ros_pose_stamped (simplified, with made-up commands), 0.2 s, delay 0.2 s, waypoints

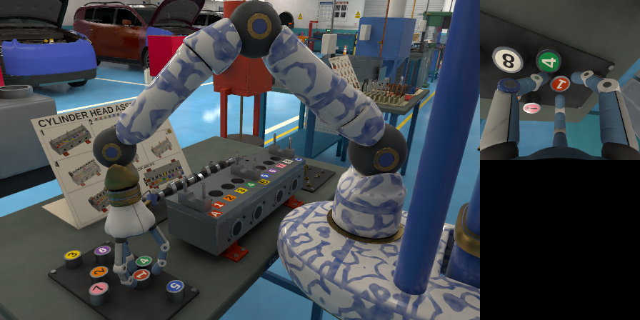R 390 348 42, -17 2 -99, -97 17 17, 42, tips 0 -29 146, 25 15 147, -25 14 147. Base. Camera -86 712 507, 52 -77 -37, -82 -57 2
pose: {position: {x: 0.3899, y: 0.3481, z: 0.0422}, orientation: {x: 0.643, y: -0.761, z: -0.062, w: 0.058}}
gripper: {position: 0.0420}
thumb: {thumb_x: 0.0000, thumb_y: -0.0291, thumb_z: 0.1465}
index: {index_x: 0.0251, index_y: 0.0145, index_z: 0.1466}
middle: {middle_x: -0.0251, middle_y: 0.0144, middle_z: 0.1465}
base: {forward: 0.0000, left: 0.0000, turn_left: 0.000}

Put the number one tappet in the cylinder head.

pose: {position: {x: 0.3903, y: 0.3482, z: 0.0362}, orientation: {x: 0.642, y: -0.762, z: -0.064, w: 0.057}}
gripper: {position: 0.0181}
thumb: {thumb_x: 0.0000, thumb_y: -0.0171, thumb_z: 0.1436}
index: {index_x: 0.0115, index_y: 0.0065, index_z: 0.1422}
middle: {middle_x: -0.0114, middle_y: 0.0064, middle_z: 0.1422}
